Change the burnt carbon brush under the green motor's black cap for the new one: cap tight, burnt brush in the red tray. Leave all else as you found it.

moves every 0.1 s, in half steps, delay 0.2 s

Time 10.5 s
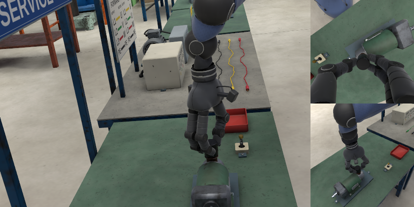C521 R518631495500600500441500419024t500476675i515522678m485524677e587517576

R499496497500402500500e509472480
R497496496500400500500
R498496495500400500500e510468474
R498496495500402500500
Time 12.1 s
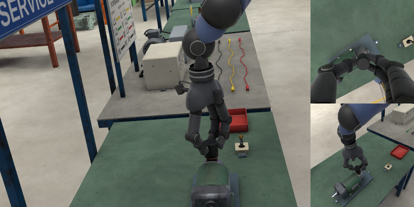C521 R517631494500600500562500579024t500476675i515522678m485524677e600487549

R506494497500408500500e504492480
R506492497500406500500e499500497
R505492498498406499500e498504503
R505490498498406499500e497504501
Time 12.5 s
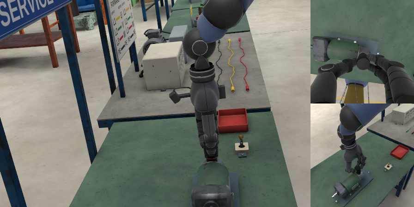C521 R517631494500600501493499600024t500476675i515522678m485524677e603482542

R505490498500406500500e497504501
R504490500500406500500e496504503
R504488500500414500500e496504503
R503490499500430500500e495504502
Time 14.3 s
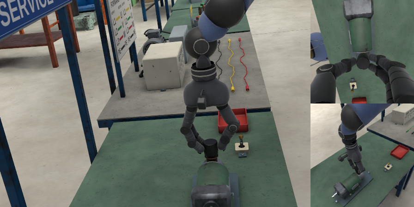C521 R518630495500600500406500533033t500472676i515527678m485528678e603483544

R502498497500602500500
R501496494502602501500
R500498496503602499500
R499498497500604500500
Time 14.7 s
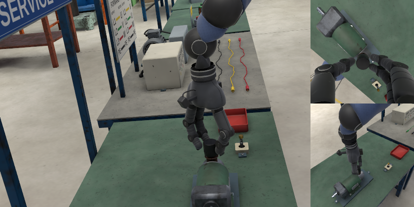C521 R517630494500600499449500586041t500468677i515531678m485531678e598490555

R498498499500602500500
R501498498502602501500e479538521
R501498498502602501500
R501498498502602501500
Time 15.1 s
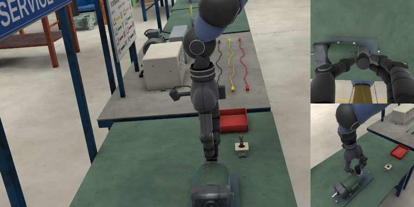C521 R517630494500600500525500597041t500468677i515531678m485531678e593499563

R500498500500602500500e481540517
R500498500500602500500
R501498498501600498500
R503498499501598498500
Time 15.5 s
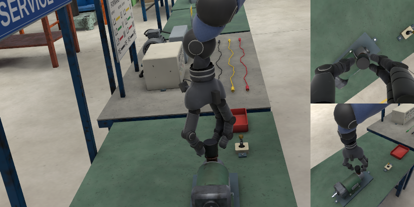C521 R517630495500600500587500550041t500468677i515531678m485531678e590506569

R503498499502596501500e486536513
R503498499502596501500
R504498497500598500500
R502498501502598501500e488532509
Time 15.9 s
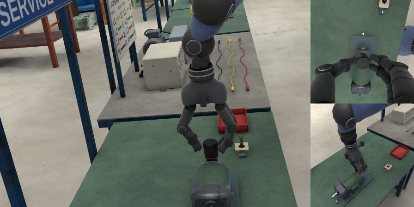C521 R516630495500600500597500476041t500468677i515531678m485531678e587514574

R504498500503596499500
R504496497500596500500
R504500497500596500500e491532509
R503500499500594500500
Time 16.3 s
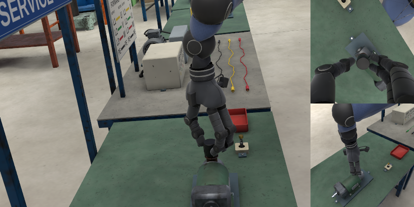C521 R517630495500600500555500416041t500468677i515531678m485531678e585521577

R504496497502594501500
R505498498503594499500
R505498496500590500500e492524502
R503498495500588500500e497506501
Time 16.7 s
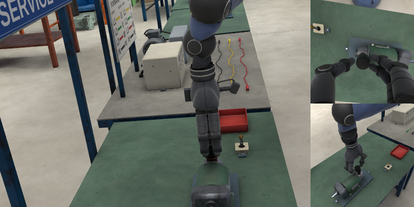C521 R517630495500600500484500401041t500468677i515531678m485531678e584527579

R504498497500586500500
R503498495500586500500e501492494
R502498497502586501500e502488492
R502494497502586501500
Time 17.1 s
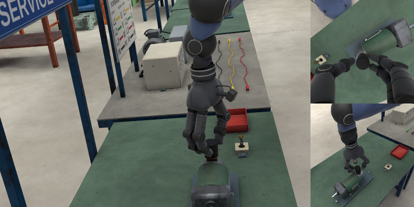C521 R518630495500600500425500433041t500468677i515531678m485531678e583530580

R504498497500590500500e493526505
R502500497500584500500e497510501
R502496497500568500500e501492494
R502496497502544501500
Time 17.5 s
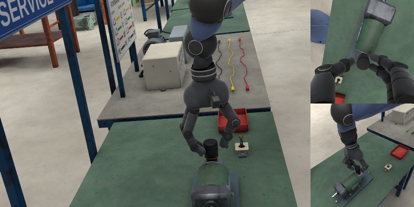C521 R518631495500600500400500495041t500468677i515531678m485531678e583530580

R502496497502518501500
R501498498500504500500
hold
hold
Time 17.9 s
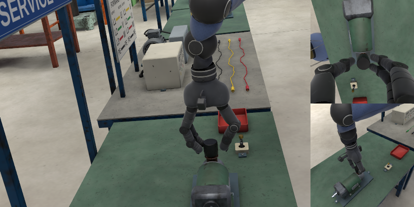C521 R518630494500600501405500530041t500468677i515531678m485531678e583529579

Rt500505500i500495500m500496500
hold
Rt500505500i500495500m500496500
Rt500505500i500495500m500496500
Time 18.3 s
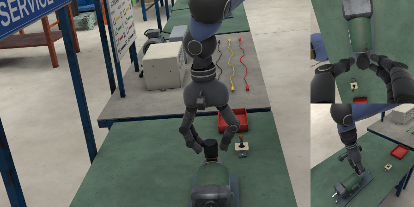C521 R518630495500600500405500531039t500469677i515531678m485530678e583529579

Rt500505500i500495500m500496500
Rt500502500i500495500m500496500
Rt500505498i500496499m500497499
Rt500515494i500489496m500490497
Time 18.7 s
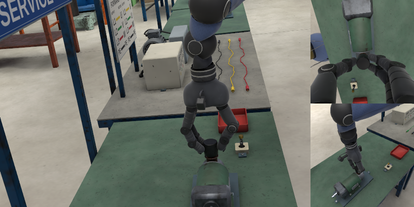C521 R518630495500600500405500531028t500475677i515525678m485526678e583529579

Rt500524490i500482493m500483494
Rt500525489i500480492m500481493
R502496497500488500500t500525489m500481493e504488497
R502496497500464500500i500480493e508472490
R503496499500440500500
R503496499500422500500
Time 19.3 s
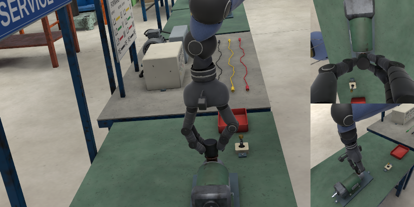C521 R518631495500600500403500523025t500477676i515523678m485524677e583528579

R501496498500410500500
R501496498500406500500e506476490
R501496498500404500500
R501496498500404500500e506474485
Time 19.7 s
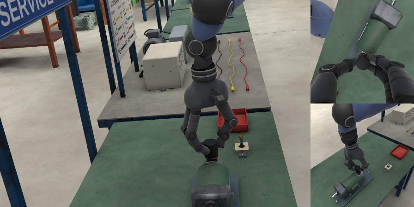C521 R518631495500600500407500463025t500477676i515523678m485524677e585523578

R499496497498404499500
R499496497500402500500e506474481
R499496497500400500500
R500496496500400500500e508470477
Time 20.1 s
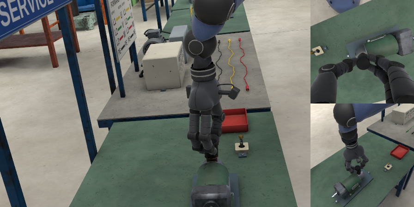C521 R517631496500600500457500410025t500477676i515523678m485523677e587516575

R500496496500402500500
R500496496500402500500e508470473
R500496496500402500500
R501496494500400500500
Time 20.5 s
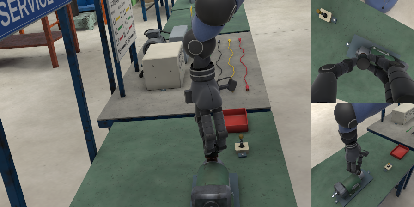C521 R517630496500600500531500405024t500476676i515523678m485523677e590508571

R501496494500398500500e511468467
R501496494500396500500
R501496494500396500500
R503496495500396500500e513470464
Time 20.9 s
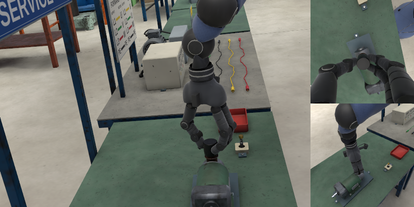C521 R517630495500600500589500454024t500476676i515523678m485523677e593501565

R503496495498396499500
R503496495500396500500e513470459
R503496495500396500500
R506496494500398500500e514472458
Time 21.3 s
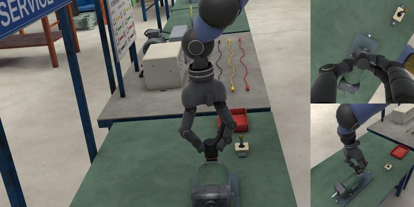C521 R516630495500600500595500532024t500477676i515523678m485523677e596493557

R505496496498398499500e517474457
R505496496498400499500
R505496496500404500500
R504494497500406500500e507488474
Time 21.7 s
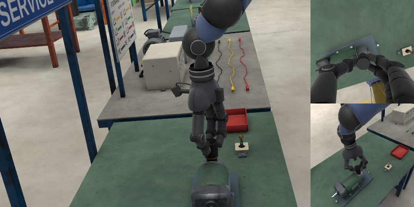C521 R517630494500600500544500590024t500477676i515523678m485523677e600485547

R505492498498406499500e501498494
R504492500498406499500e499502502
R504490500500408500500e496502503
R504488497500408500500e496502503
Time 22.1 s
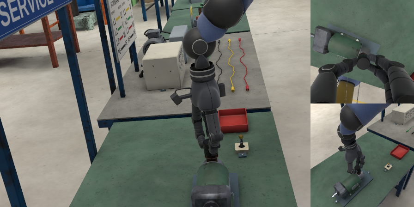C521 R517630494500600500472500596025t500477676i515523678m485524677e603482542

R503490499500406500500e497502501
R503488499500408500500e497504501
R503488499500422500500e497504501
R501490498500440500500e497504501
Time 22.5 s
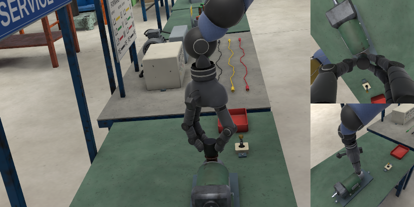C521 R518630494500600500416500554025t500477676i515524678m485524677e604481542

R501490498500466500500e496504500
hold
hold
R501490498500500500500
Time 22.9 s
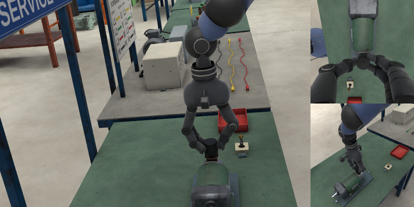C521 R518630495500600500402500519025t500477676i515523678m485524677e604481543

hold
Rt500520492i500483494m500485495
Rt500508497i500494498m500494498
R502494497500502500500t500499500i500501500m500501500
R502496497500506500500t500498500i500502500m500502500
R502498497500510500500t500497500i500503500m500503500
R502500497500526500500t500497500i500504500m500504500
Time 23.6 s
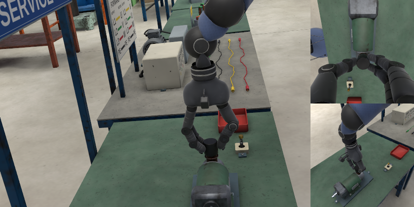C521 R518630495500600500402500520027t500475676i515524678m485524678e604481543

R502500497500546500500t500494500i500505500m500506500
R501500498500570500500e476534539
R501500498503592499500m500502500
R502500497502602501500
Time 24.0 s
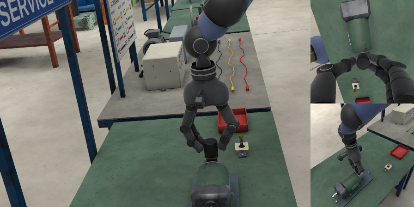C521 R518630494500600500408500540035t500471676i515528678m485529678e602483546

R501498494502602501500
R502496497500602500500
R499498497500602500500
R498500499500602500500
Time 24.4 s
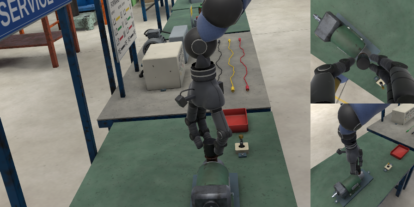C521 R517630494500600500460500592041t500468676i515531678m485531678e598491556

R499498497502602501500
R501498498503602499500
R502498497500602500500e480540519
R501498498500602500500
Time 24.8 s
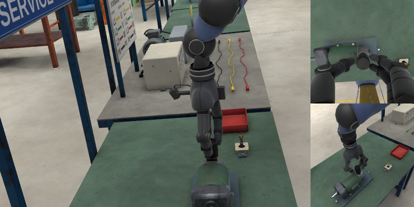C521 R517630494500600500537500593041t500467676i515531678m485531678e593499564

R500498500502602501500
R500498500502600501500
R503498499500598500500e485536515
R503496499500596500500
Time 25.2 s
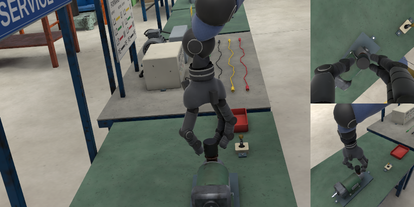C521 R516630495500600500592500539041t500467676i515531678m485531678e590507570

R503498499503596499500
R503498499503598499500
R503498499500598500500e486536513
R503498499500596500500
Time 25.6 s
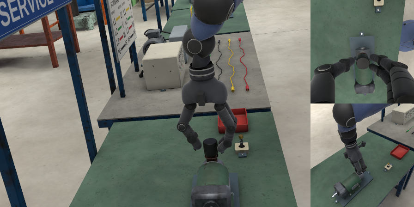C521 R517630495500600500594500466041t500467676i515531678m485531678e587515574

R505498498500596500500
R504498497502596501500e490530506
R504498497502594501500
R504496497502594501500
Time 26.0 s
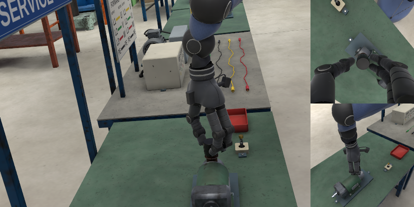C521 R517630495500600500545500411041t500467676i515531678m485531678e585522578

R505498498500592500500e491526504
R504500497500592500500
R504498497500590500500e494516499
R503498495500586500500e497508498
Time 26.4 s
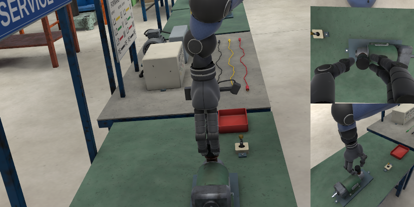C521 R517630495500600500474500403041t500467676i515531678m485531678e584527579

R503496495500584500500e498498495
R504498497500584500500e501490494
R504498497500588500500
R502496497502590501500
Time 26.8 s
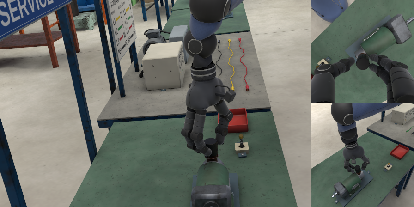C521 R518630495500600500419500441041t500467676i515531678m485531678e583528580

R500498496502588501500e494518499
R500498496500574500500e501492494
R502496497500556500500
R504496497500528500500
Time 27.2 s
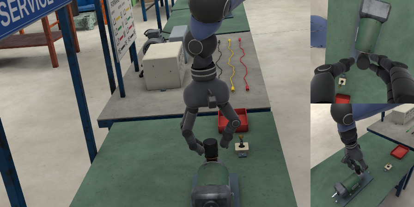C521 R518630495500600500400500505041t500467676i515531678m485531678e583530580

R503500499500508500500
R501498498
hold
hold
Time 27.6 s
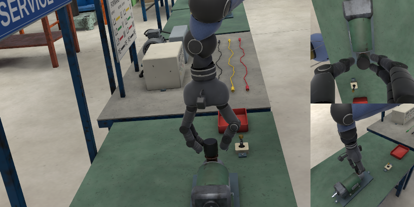C521 R518630495500600500405500531041t500467676i515531678m485531678e583529579

Ri500499500
Rt500505500i500494500m500496500
hold
Ri500494500m500496500
Rt500504500i500494500m500496500
Rt500504500i500494499m500496500
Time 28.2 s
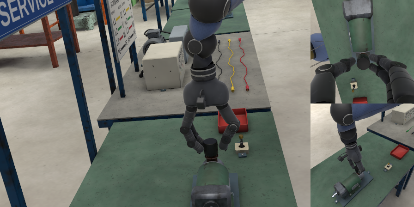C521 R518630495500600500405500530035t500471676i515527678m485529678e583529579

Rt500504500i500500499m500496500
Rt500501500i500498499m500500501
Rt500510497i500490497m500493498
Rt500518493i500482495m500486495
Ri500483495
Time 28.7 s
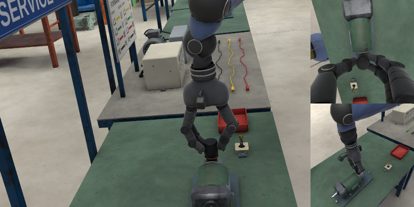C521 R518630495500600500405500530028t500475677i515524678m485526678e583529579

R504498497500486500500t500518493m500486495e504482493
R503496499500462500500i500484495m500487496e509466489
R503496499500438500500t500518493i500483494m500486495
R503496499500420500500t500521492i500481494m500484495
R503496499500410500500t500524489i500478492m500481493
